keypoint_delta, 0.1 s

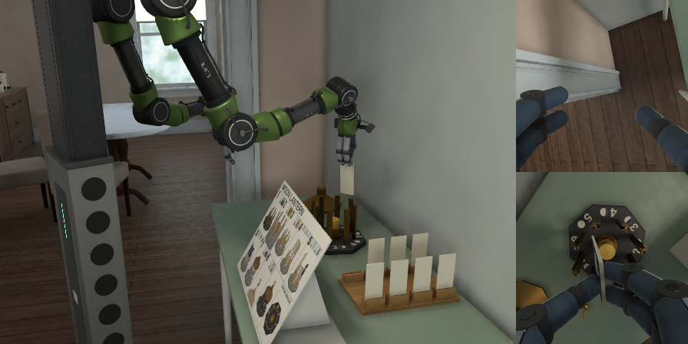R 274 395 1429, -1 100 1, -54 0 -84, 0, tips 0 -8 144, 12 8 146, -12 7 146. L -117 503 1941, 32 87 38, -11 43 -89, 59, tips 0 38 145, 12 -38 146, -12 -38 146. Base. Camera 682, -1 29 96, 100 2 0

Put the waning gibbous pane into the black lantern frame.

R512512566490501478486497481t500513493i500490495m500489495 L500500500499502496500498504t500500500i500500500m500500500 B500500500
